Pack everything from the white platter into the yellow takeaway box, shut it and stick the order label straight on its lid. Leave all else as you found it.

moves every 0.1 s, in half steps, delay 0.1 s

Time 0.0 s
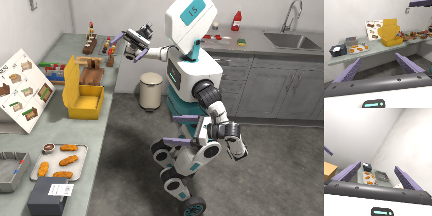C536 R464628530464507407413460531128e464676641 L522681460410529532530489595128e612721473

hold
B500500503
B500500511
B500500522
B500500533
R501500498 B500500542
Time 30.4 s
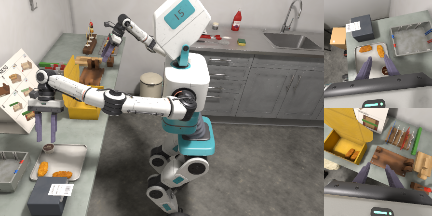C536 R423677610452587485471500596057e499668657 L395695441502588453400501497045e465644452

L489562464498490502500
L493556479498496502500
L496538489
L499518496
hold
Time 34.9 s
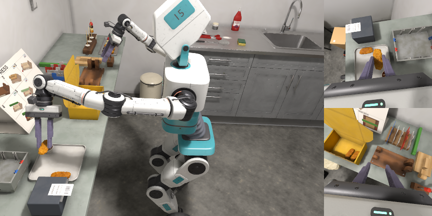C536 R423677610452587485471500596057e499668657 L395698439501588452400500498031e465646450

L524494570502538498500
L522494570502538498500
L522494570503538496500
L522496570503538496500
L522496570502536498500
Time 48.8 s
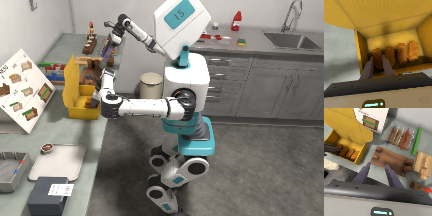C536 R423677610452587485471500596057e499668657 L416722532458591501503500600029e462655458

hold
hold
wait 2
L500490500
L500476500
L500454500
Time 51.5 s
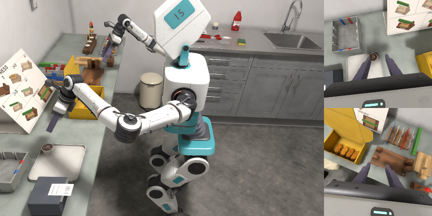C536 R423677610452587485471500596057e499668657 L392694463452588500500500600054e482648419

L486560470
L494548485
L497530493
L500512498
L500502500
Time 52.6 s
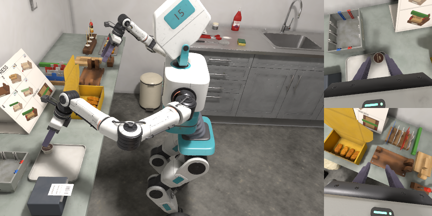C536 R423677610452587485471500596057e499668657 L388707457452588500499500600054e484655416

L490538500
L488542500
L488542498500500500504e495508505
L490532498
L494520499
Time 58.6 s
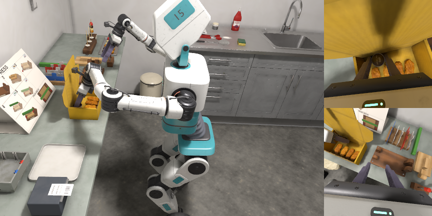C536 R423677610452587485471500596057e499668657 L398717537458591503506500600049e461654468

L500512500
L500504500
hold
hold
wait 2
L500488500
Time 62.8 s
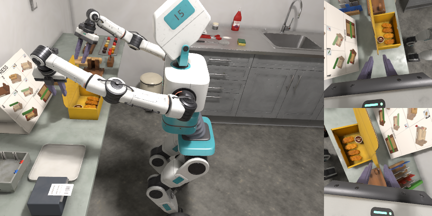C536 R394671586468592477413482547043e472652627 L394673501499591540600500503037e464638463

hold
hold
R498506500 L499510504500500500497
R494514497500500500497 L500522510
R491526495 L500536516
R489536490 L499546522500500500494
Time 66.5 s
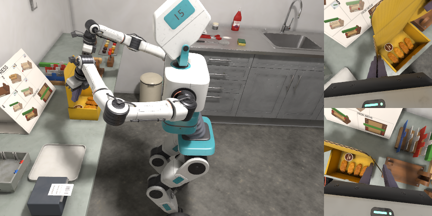C536 R399683581472596497487499599035e470653624 L405689514464591521551500586002e469646439

R509498481498514498500e496484489 L507500521500464498500
R507500483498508498500e497486491 L505500521500462500500
R504500484500502500465e499488494 L505500521500462500500
R502500486500500500500e501492496 L503500519500464500500
R502498486 L501500518500466500500
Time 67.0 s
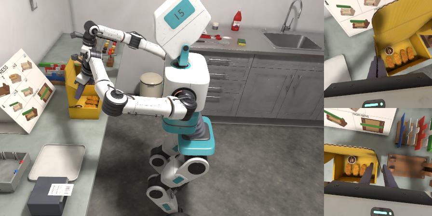C536 R401683577474597500499500600035e470649622 L407689519460591507517500599002e466641448

R502498490 L500500516500474500500
R501500494 L500500512500480500500
hold
hold
hold
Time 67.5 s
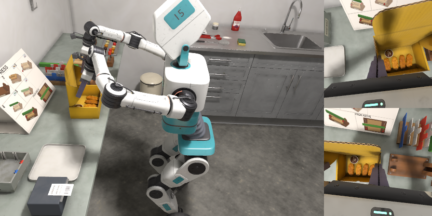C536 R401683574474597500499500600002e470648621 L407689523459591498495500600002e465639456

R506502503499496508500 L504504503499496506500
R512506504500492516500 L508508503500492516500
R517512507498492524500 L514512504498490524500
R521516505497494530500 L516516504497492530500
R525520506497498534500 L517520505497496534500
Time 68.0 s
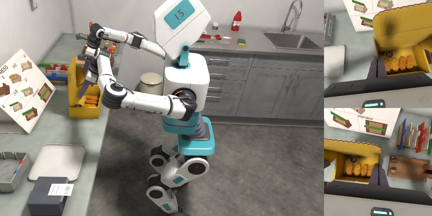C536 R403685575463593497494500600002e473652629 L409691523449586496491500600002e465639455

R526522504498500536500 L518522503497498536500
R524526502498500536500 L516524500497498536500
R522528503497500536500 L514526500497500536500
R520528503497500536500 L512526500497500534500
R516528502497500532500 L510524502497498532500
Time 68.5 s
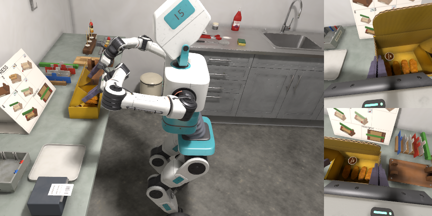C536 R410691576434575494492501600002e484662646 L413697524423563492490499599002e465642455

R512522502498500526500 L506520501498498526500
R508516501499500518520 L504512501499500518500
R504508501499500508500 L502506498499500508500
R499502504
R499500504500502500500 L500500500
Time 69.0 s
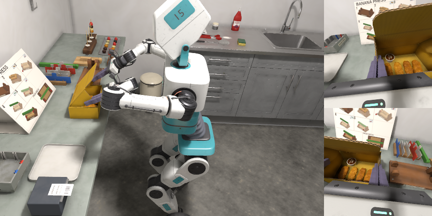C536 R413696576419559493492501600002e491669651 L415701524411545491490499599002e463646460

hold
R508494499
R520486501
R538472504
R554458504502496498500
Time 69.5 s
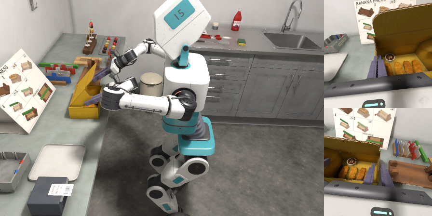C536 R415694577419559493492501600022e492668652 L415701524412546491490499599002e463646460

R561440499507488497500
R557432495513482494505
R544434489519476493500
R528442486521470493508e502454498
R519448485520470491500
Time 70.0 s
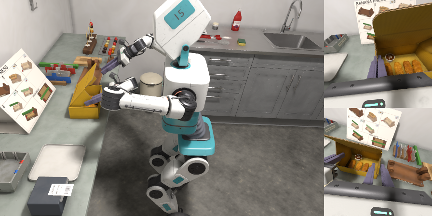C536 R429679576422562489480493598026e495659655 L415701524412546491490499599002e463646460

R517448484520470491500
R517450484522470491500
R514450486521470493505
R514452486519470493500
R512454486519470493503
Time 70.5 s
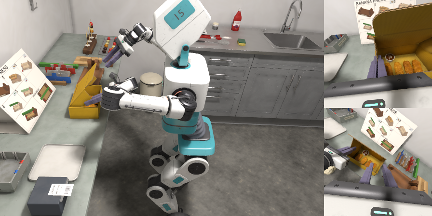C536 R434665572432571481452477585035e493649652 L415701524412546491490500599002e463646460

R507458483519470493500
R503464482517470493504
R497470479517468493500
R489474478517468493504
R481480477515468492500
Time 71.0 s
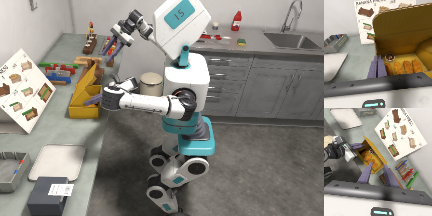C536 R436654568444579475428468562042e487642645 L415701524412546491490500599002e463646460

R476486474513466492505
R470494471511466492500
R462500470511466492504
R454508469509466493500
R449514466507466493506
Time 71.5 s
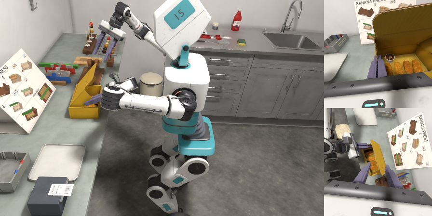C536 R428651560460587471410469532055e480638634 L415701524412546491490500599002e463646460

R441520465505466491500
R435526462505466491504
R437530464503470492500
R442528471503476496500
R457522479500482498500
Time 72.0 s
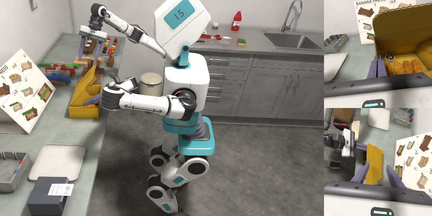C536 R413657550479591465403478500065e471638617 L415701524412546491490500599002e463646460

R472512488500490498500
R485506494500496500500
hold
hold
hold
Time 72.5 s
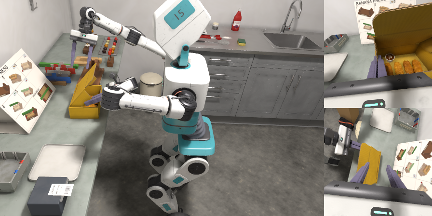C536 R406660547484592464403479491065e469638608 L415701524412546491490500599002e463646460

R516510502500500502500
R532520503499500504500
R536524503
R532524503
R528528502
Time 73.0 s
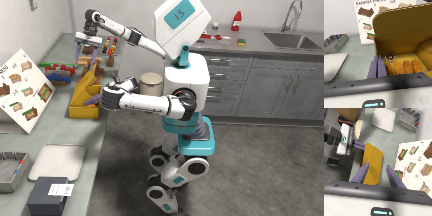C536 R411663548482591464403477491065e470642616 L415701524412546491490500599002e463646460

R524534502
R518538503
R514542502
R506546501
R500548502
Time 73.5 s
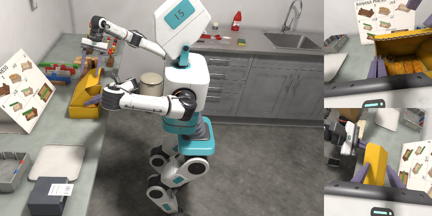C536 R417671548482591463403477491064e471648622 L415701524411545491490499599002e462646460

R494544501
R492538501
R488536500
R486534500
R484532500
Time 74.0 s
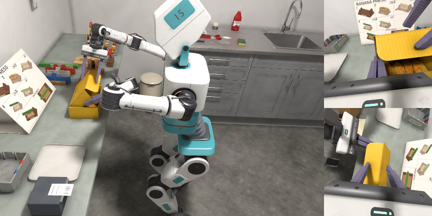C536 R416681548482591463403477491064e471653624 L415701524411545491490499599002e462646460

R482528499502500500479
R482526499
R486524500
R490516500
hold
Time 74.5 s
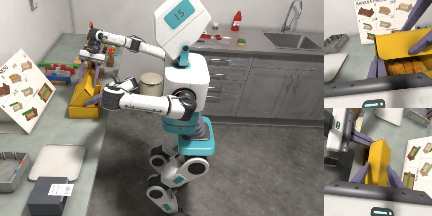C536 R413687548483592464403478491055e470656623 L415701524412546490489500599002e462646460

hold
R500502500 L502500500502500502514e502488502
R500500500 L504500499e502482498
R500498500500500500500 L505498497502502500500e504488499
L504498499e503494496
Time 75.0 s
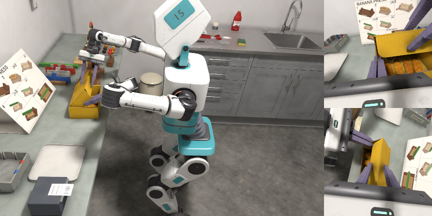C536 R412687548482592464403477491045e470656623 L415701524411545490489500599002e463644461

L512500500503500496500e502490498
L524500502501500492500e504482501
L544494505500502484500e506478499
R500502500 L560490503497504477500
R502506500499500504500 L556486490489512480500
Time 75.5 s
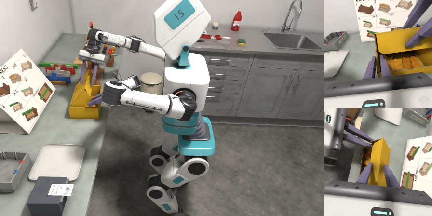C536 R412687548482591464403477491044e470656623 L423700524416553492490500600016e464639460

R506510501498500510500 L542484478480520485500
R510518502497500520500 L525482471475524490500
R514524502498500526500 L513482468473526494500
R516530504497500530500 L508484461472526496500
R516534504495500534500 L507486453474526496503
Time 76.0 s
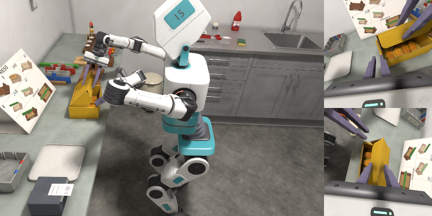C536 R414689548470588462407464491044e474660631 L431696519421561496509518598016e468633451

R516536504495500534500 L503486440475526494500
R514536504497500532500 L499486427473526492506e557486406
R510534502497500530500 L496488410473526490500e575496392
R508530501498500526500 L491490399476524488503e588512386
R506522501497500518500 L490492393476522488500
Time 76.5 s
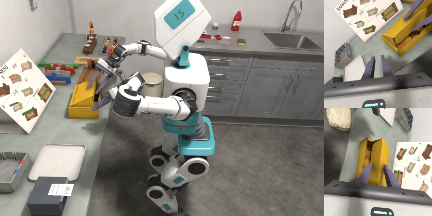C536 R418697549444572459423436494044e483669643 L432692500424565500534540585022e482630427

R504514501498500510500 L490492391476522488504
R502508500 L492492392475524490500
L494492392475524492503
L499494391477522494500
L501496391479522495503
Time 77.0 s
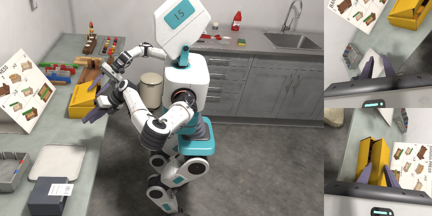C536 R419700549437566458430429495045e486673646 L430690471431572501555552565032e508642403

L503498391478522497500
L505498391478522499503
L508498392480522501500
L511500390482520501503
L512502393481520503500e564564502
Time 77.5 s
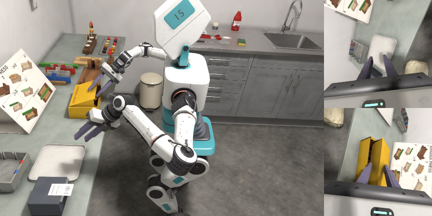C536 R419700549437566458430429495045e486673646 L431689439433574502568561540041e536663394

L514502395483522503503
L514502395483522503500
L516504393483520503503
L516506395485520506500e533536511
L513508401485520506500e523530510
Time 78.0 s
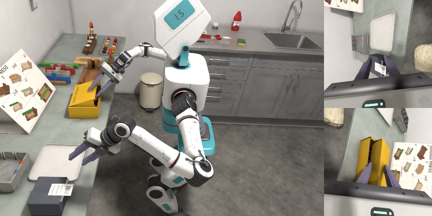C536 R419700549437566458430429495045e486673646 L435689412431572505571567518047e548674396

L504524424487516504500e515518506
L495540451491510503500e509512505
L492540474
L493528491
L496516499498500500500
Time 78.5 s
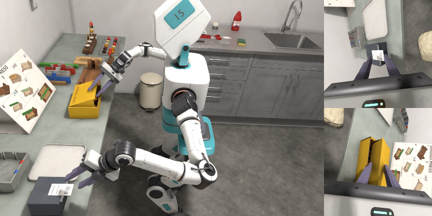C536 R419700549437566458429429495045e486673646 L436696394429570508570571504047e552679398

hold
hold
L500500502
hold
R500500500503498490500 L494506501
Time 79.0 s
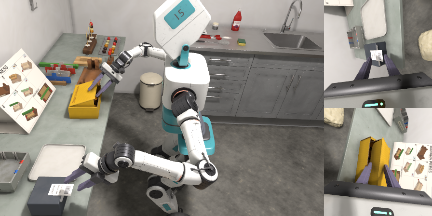C536 R419700549437566458429429495045e486673646 L435698394429570507570571503047e552679398

R502498500505498483500 L486512502
R502496500506498475500 L478520501
R504496501505498466507 L475524502
R506500501504500462500 L479522503
R510504500504500462517 L484516502500500500460
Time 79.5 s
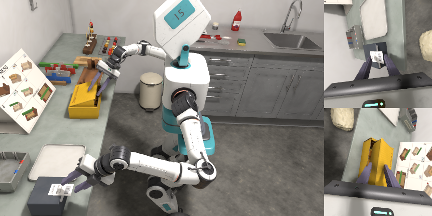C536 R420700549451578460418444491045e482668642 L431702395429570507570571503047e550677397

R516508500503500466500 L492508501500500500460
R516510502505500468508 L498502500500500500460
R516518502504500474500
R514524502503500480500
R512528502502500486500 L500500500500500500474
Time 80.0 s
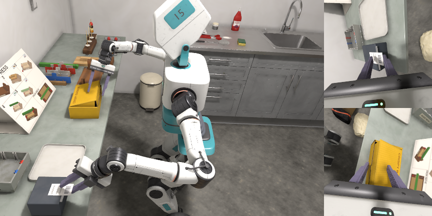C536 R423701549477590463405471489068e476665635 L429704395429570507571571503026e549676397

R508528501501500492500 L500500500
R504526501
R500522500500500498503 L500498500
L500490500
R500504500 L500478502
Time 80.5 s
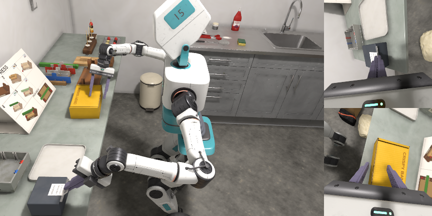C536 R425707549483592464403478489068e476667634 L429704395429570507571571503000e549676397

R500494500 L500466502e488500498
R498480502500502500491e500484502 L500456500
R487462506500500498500 L500440500
R474454514499500494468 L499430508
R451460527498500488500 L495438530
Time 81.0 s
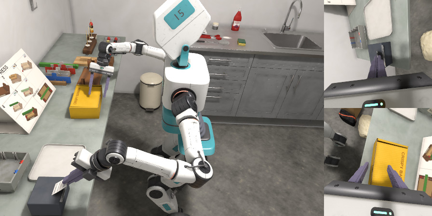C536 R424703550484592464403479489071e475664633 L429694395429570507571571503000e546675396

R433468540499500482468 L494454554500498500500
R431474540499500482500 L490476579
R440478535500500486494 L489494597
R458486526500500490500 L488500605500500500500
R473492516501500494500 L488500605
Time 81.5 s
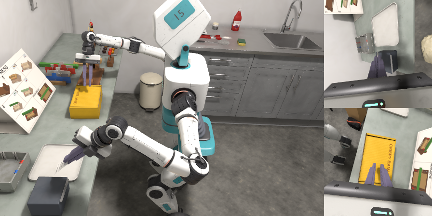C536 R409695559499593462401494489016e470657622 L427683412429570506571571504000e541668395

L488502605500498500500
L488502605
R498500502 L490502606
R498500502500502500500 L490502606502500500500e442446511
L488502603
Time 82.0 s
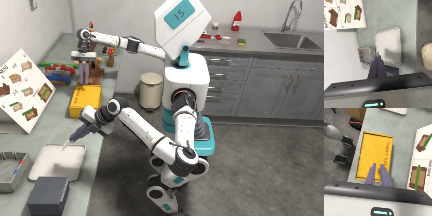C536 R405694561501593463401497489016e468655618 L424684441429570505571571504000e530658395

L488500603
L490504606
L488502605502498500500
L488502605e414432560
L490502606500498500500e417434568
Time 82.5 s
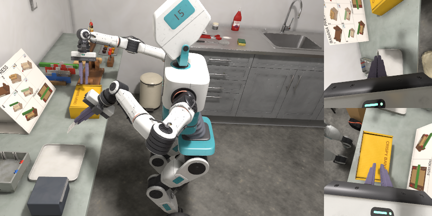C536 R405693561501593463401497489016e468655618 L421684469429570505570571505000e509640403

L488500603e421442577
L488502605
L490502606
L490502606502500500500
L488500605e444474599
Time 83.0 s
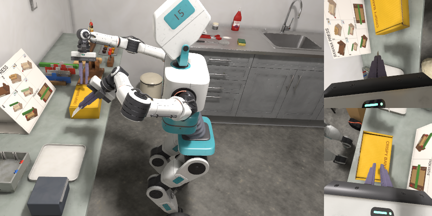C536 R405694561501593463401497489016e468655618 L417685498429570503570571506000e487626425

L488502603500498500500
L488502605
L490506606
L488512603
L488516601e477506600
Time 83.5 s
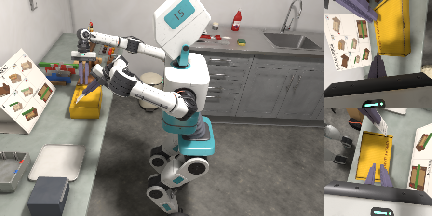C536 R405693561501593463401497489016e468655618 L414686530429571502571570507000e472622459

L490518590
L492518576
L494514552
L495510532
L498504514
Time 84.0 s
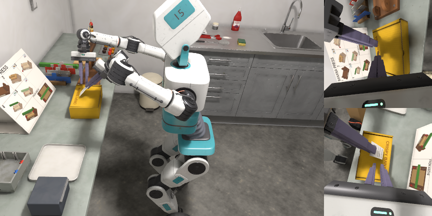C536 R405694561501593463401497489016e468655618 L412690549429571502571570507000e469625475

hold
hold
hold
hold
L502506500
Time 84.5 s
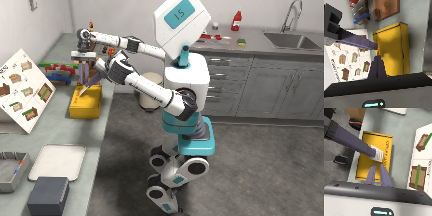C536 R405693561501593462401497489016e468655618 L412691551429570503570571507000e469625477

L506512501
L508516501
R500500498 L508516501
R502504490 L510518502
R503508478 L514520500
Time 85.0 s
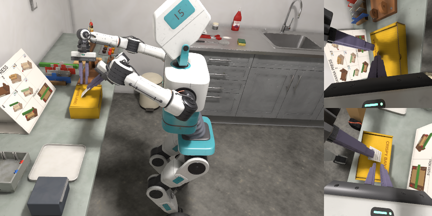C536 R405694561501593462401497489016e468655618 L413694551429570503570571507000e468626477

R508516463 L516522500
R510522449 L516524502
R508528451 L514526502
R506528462 L510526502
R503530478500500498500 L506522501
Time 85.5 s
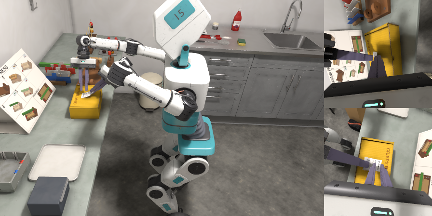C536 R407700549501593463401497489016e467658614 L417702552429570503570571507000e467629479

R502532488 L502518500
R501528496499500496500 L500510500
R500522500
R500512500
R500512500502500500500 L500500500500500500512
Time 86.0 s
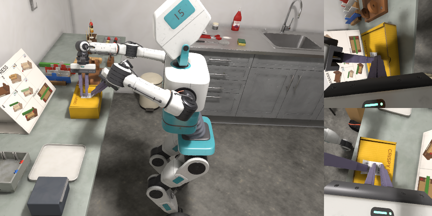C536 R407705547503592462401499489016e466661613 L418704552429570503570571507000e467630480

R500510500501500504500 L496496499
R500510500500500510500 L494494499
R500510500499500508500 L496496499
L498496500
L506490499
